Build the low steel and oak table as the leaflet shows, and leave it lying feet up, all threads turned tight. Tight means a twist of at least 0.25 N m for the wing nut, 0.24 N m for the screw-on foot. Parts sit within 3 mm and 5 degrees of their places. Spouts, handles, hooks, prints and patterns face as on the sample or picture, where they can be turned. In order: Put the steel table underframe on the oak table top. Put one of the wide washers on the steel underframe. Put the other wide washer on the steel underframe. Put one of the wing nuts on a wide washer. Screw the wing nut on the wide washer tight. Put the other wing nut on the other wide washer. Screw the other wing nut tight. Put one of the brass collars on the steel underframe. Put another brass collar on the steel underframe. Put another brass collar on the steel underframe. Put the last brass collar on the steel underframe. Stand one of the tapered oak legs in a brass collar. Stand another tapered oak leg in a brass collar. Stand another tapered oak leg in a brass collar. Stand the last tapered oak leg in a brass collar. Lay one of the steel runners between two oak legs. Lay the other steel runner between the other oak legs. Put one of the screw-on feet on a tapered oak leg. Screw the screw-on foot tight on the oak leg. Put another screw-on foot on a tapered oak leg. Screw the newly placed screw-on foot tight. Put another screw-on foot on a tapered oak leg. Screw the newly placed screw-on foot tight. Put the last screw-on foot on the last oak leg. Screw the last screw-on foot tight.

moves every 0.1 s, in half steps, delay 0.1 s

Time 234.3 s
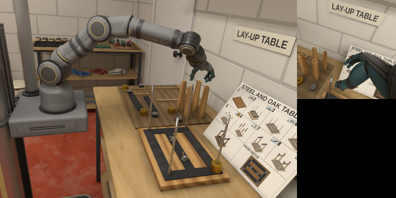C524 R557569478491587548598500518051t513508605i520571605m505571606e458527469

B493566498
B493562498
B493557498
B494551498
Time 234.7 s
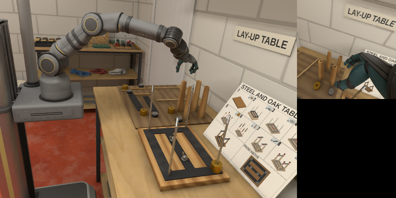C524 R546569503492587548599500517051t513508605i520571605m505571606e447527493

B495545498
B496537499
B497529499
B498520499
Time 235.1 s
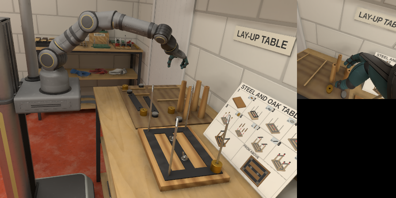C524 R539569519492587548599500517051t513508605i520571605m505571606e441527508

B499511499
hold
hold
hold
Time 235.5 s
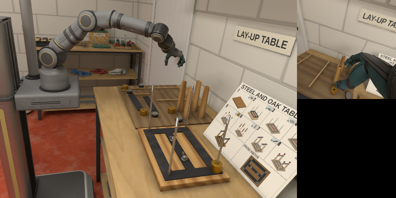C524 R538569522492587548599500517051t513508605i520571605m505571606e440527510

hold
hold
R495502503500502500500
R489512507500504500500
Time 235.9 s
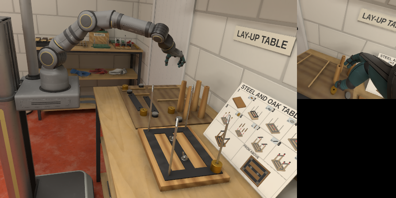C524 R538569522492587548599500517051t513508605i520571605m505571606e440526510

R489542509500506500500
R495578512502508501500
R505612512502510501500
R511634512502510501500
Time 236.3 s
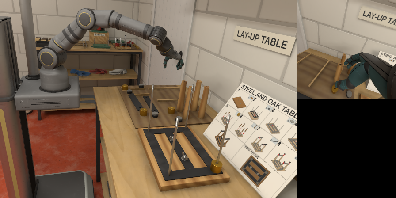C524 R537576523494587549599500513051t513508605i520571605m505571606e439525511

R514644512500510500500
R517648511500508500500
R519648511500510500500
R521646512500510500500
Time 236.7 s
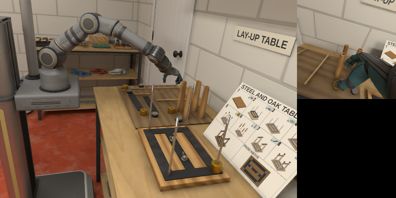C524 R539599525496587550600500509051t513508605i520571605m505571606e444532510

R522636514500510500500
R524620512500508500500
R522594511500506500500
R521566510
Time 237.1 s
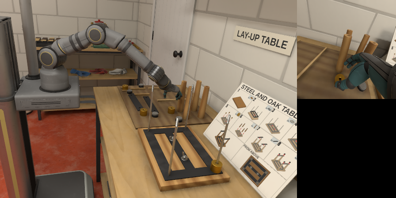C524 R543620527498587550600500504051t513508605i520571605m505571606e451543508

R513538506500504500500
R507518504
hold
hold
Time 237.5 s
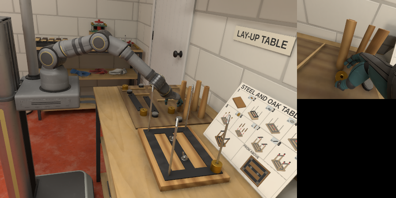C524 R545626528499587550600501502051t513508605i520571605m505571606e453547509

hold
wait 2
R500516500
R501532498
R501544498
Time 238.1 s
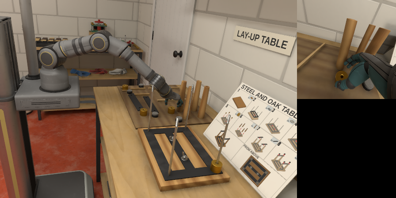C524 R545627529499587550600501502051t513508605i520571605m505571606e453548508

R501544498
R500532500
hold
hold
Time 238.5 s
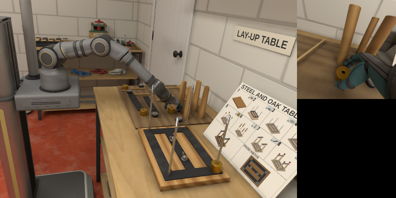C524 R545634529499587550600501502051t513508605i520571605m505571606e454552507

Rt500502500i500497500m500497500
Rt500504500i500495500m500495500
R500500500t500505500i500495500
Ri500495500m501495500
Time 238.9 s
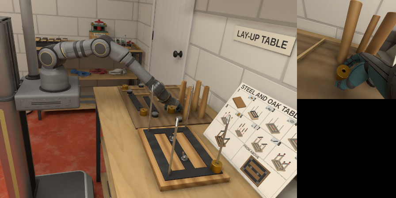C524 R545634528499587550600501502046t513510605i520567605m505568606e454552507

Rt500504500i500495500m501494500
Rt500504500i500495500m500494500
Rt500504500i500495500m500494500
Rt500504500i499500500m500494500
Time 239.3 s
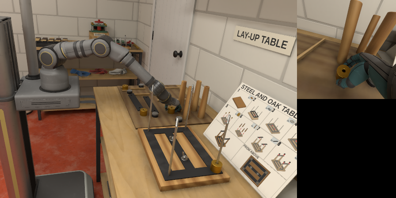C524 R545634528499587550600501502036t513514605i520562605m505562606e454552507

Ri499498500m500498499
Rt501512498i499495499m500495498
Rt501520495i499491498m499492496
Rt501521495i499490498m499491497
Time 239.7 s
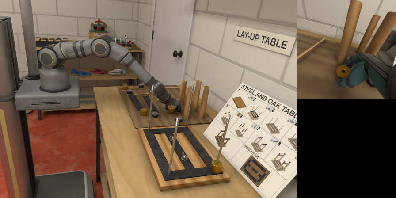C524 R545634529499587550600501502033t513515605i520561605m506560605e454552507

Rt501522495i499489498m499489497
hold
hold
Rt501521494
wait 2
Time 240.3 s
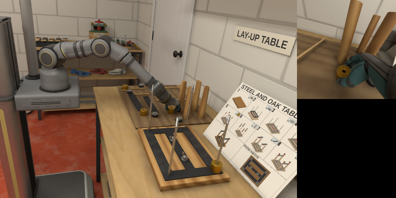C524 R545634529499587550600500502031t513516605i520560605m505560605e454552507

R500482500
R498464499
R494438498
R486420491500502500500
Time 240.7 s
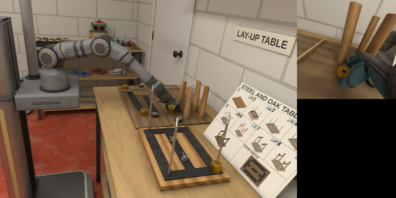C524 R545632529499587550600501502031t512516604i520560605m505560606e453549508

R476406469e467426501
R464400446500504500500e457420492
R457396424500504500500e450420484
R451398412500504500500e446426481
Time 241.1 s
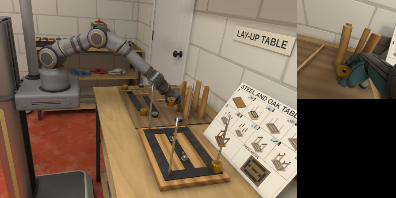C524 R541618524500587550600500500031t512516604i520560605m504560606e447537507

R450398408500504500500e446432481
R449400405500504500500e446440483
R449400405500504500500
R451400403500504500500
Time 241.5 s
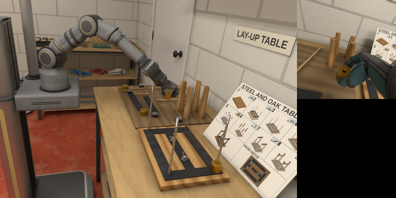C524 R534602509501587550600500498031t512516604i520560605m504560606e439527504

R451402403502504501500
R451402403502504501500
R451404403500504503500
R449404402499504502500
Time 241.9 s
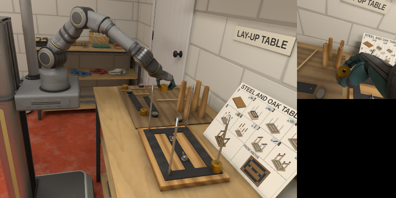C524 R526587494502586550600500495031t512516604i520560605m504560606e432521502

R449406399499506502500
R449410399
R452422405500506500500
R456436413
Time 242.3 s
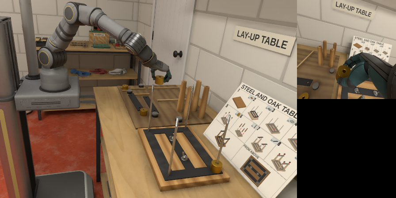C524 R518573479503587550600501493031t512516604i520560605m504560606e427519498

R466464432500504500500
R476490454
R488504474
hold
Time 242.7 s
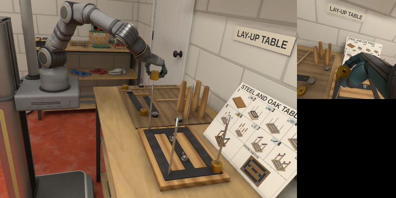C524 R513568468504587550600501491031t512516604i520560605m504560606e426519496

hold
hold
hold
Rt503521495i498489497m501488496
hold
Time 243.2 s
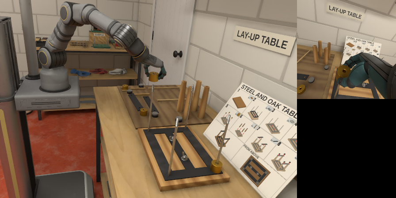C524 R513568467504587550600501491031t512516604i520560605m505560606e426520495

hold
R500510503
R502520504
R502528504
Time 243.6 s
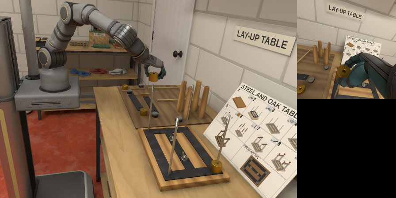C524 R513569467504587550600501490031t513516604i519560605m506560606e426520495

R502526501
R500526500
R500522500
R500516500
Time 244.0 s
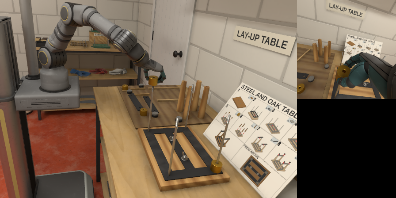C524 R513573468504587550600501490031t513516604i519560605m506560606e427520495

hold
hold
hold
hold
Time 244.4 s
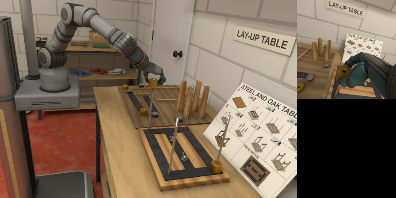C524 R513575467504587550600501491031t513516604i519560605m506560606e427520495

R500514503
R500534503
R499566502
R499594502
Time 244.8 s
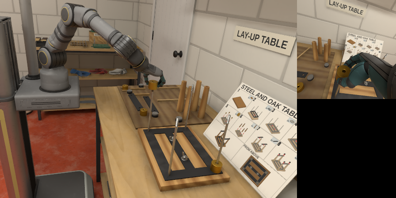C524 R513580468504587550600500491031t513516604i519560605m506560605e428521494

R499618502
R500634503
R499642502
R499646502
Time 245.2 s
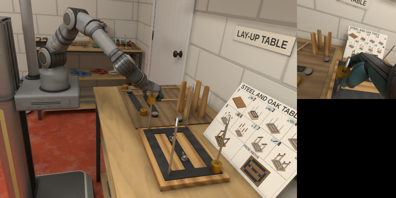C524 R513599467504587550600501491031t513516604i519559605m506560605e431526490

R499640502
R499630502
R499606502
R499582502
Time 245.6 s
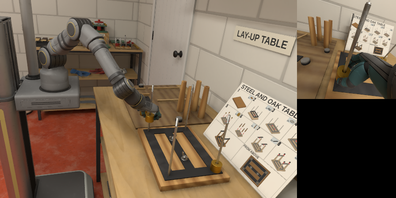C524 R513620468504587550600501491031t513516604i519559605m506560605e436535485

R499558502
R500540500
R500528500
R500518500t501516496i499492498m499492497
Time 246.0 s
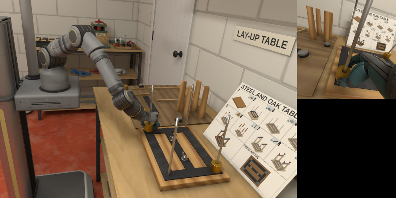C524 R513628468504587550600501491031t513516604i519559605m506560605e438539483

R499510502t500506499i500497499m500497499
Rt500499500i500501500m500501500
Rt500499500i500502500
Rt500498500i500502500m500502500
Rt500498500i500502500m500502500
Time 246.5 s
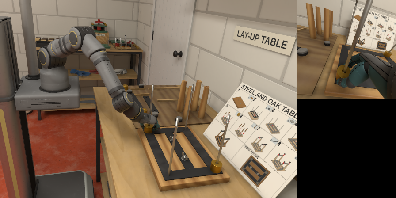C524 R513629468504587550600501490036t513513604i520562605m506562606e438540482

R502500501t500495500i500506500m500507500
Rt500495500i500507500m500508500
Rt500497500m500506500
hold
hold
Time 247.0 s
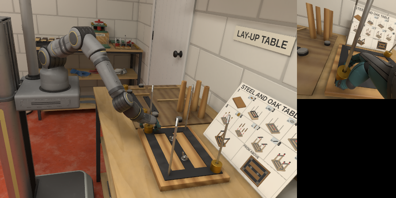C524 R513630468504587550600501491047t512509604i520569605m506570606e438540482

hold
R499484492
R499464483t500498500i500502500m500502500
R498432472
R499406467
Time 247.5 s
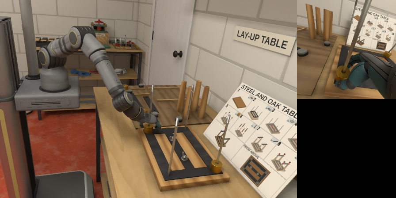C524 R513627466504587550600501491049t512508604i520570605m506570606e437539483

R505380475500498500500
R512364492
R517354504499496502500
R520352517500494500500
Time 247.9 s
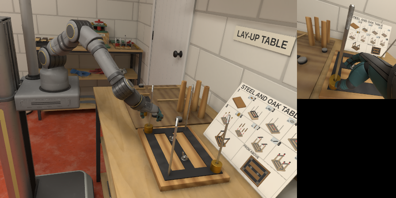C524 R514609463504587550600500491051t512507604i520571605m506571606e434531486

R514356533500492500500
R506364552500490500500
R491390582500488500500
R477418608500486500500
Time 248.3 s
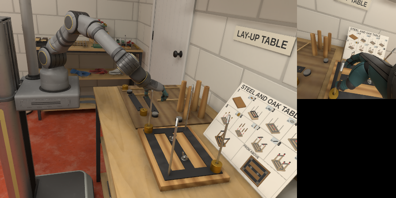C524 R516586468502587549600500495051t512507604i520571605m506571606e430524493

R463452628500484500500
R455474637502482501500
R450494641502482501500
R448508642502482501500
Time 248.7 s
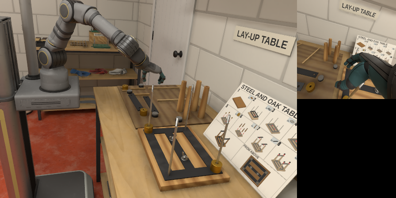C524 R510578487498587549600500504051t512507604i520571605m506571606e421514502

R446518642500484500500
R444524641500484500500
R444528638500484500500
R442532637500482500500
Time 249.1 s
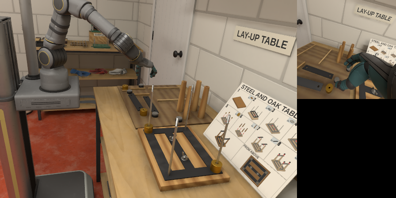C524 R501581510494587549599500512051t512507604i520571605m506571606e412509510

R443536635502484501500
R443540635502484501500
R443542635502484501500
R443544633499482502500
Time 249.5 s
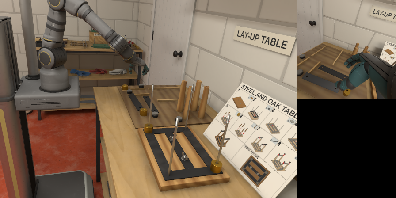C524 R492586531490587549598500521051t512507604i520571605m506571606e406507515

R445544634499482502500
R446546632500482500500
R448548634500482500500
R449550632500482500500
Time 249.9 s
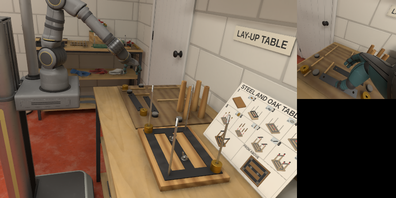C524 R483593552485587547595500530051t512507604i520571605m506571606e404507518

R450552633502480501500
R453554633502478501500
R457560631502476501500
R463566631500472500500
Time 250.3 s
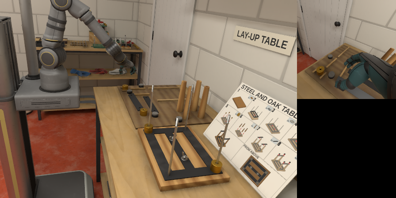C524 R475602573479587545591501540051t512507604i520571605m506571606e411508521

R471574627500468500500
R482580621500464500500
R502586601501460498500
R519586576503460500500
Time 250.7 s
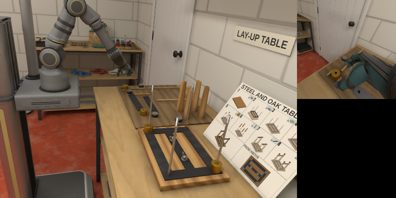C524 R471613593472587541583501556051t512507604i520571605m506571606e427516526

R528576547503464500500
R529558524501472498500
R521536510
R512518502500492500500
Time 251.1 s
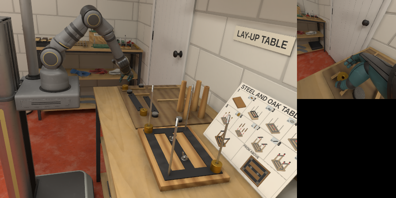C524 R474625601465587535571500571051t512507604i520571605m506571606e439526529

hold
hold
hold
hold
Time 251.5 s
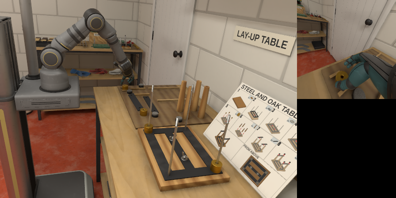C524 R475626601464586535569500572051t512507604i520571605m506571606e439527530

R501498498
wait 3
R501516498
R501532498
R503544497
R503544497
